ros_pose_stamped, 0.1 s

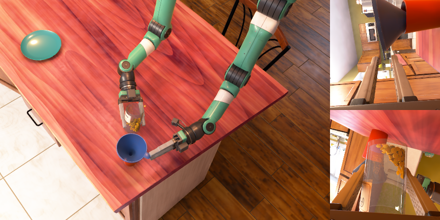R 462 -102 90, 75 61 -25, -66 72 -21, 68. L 561 37 132, 86 -51 -1, 0 0 -100, 24. Base. Camera 1049 264 1355, -48 -19 -86, -47 88 6
right_pose: {position: {x: 0.4616, y: -0.1016, z: 0.0904}, orientation: {x: -0.344, y: 0.712, z: 0.142, w: 0.595}}
right_gripper: {position: 0.0678}
left_pose: {position: {x: 0.5610, y: 0.0372, z: 0.1317}, orientation: {x: -0.352, y: 0.615, z: -0.612, w: 0.350}}
left_gripper: {position: 0.0244}
base: {forward: 0.0000, left: 0.0000, turn_left: 0.000}

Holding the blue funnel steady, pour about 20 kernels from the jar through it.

right_pose: {position: {x: 0.4618, y: -0.1015, z: 0.0908}, orientation: {x: -0.344, y: 0.712, z: 0.142, w: 0.596}}
right_gripper: {position: 0.0581}
left_pose: {position: {x: 0.5479, y: 0.0626, z: 0.1316}, orientation: {x: -0.352, y: 0.615, z: -0.613, w: 0.350}}
base: {forward: 0.0000, left: 0.0002, turn_left: 0.000}
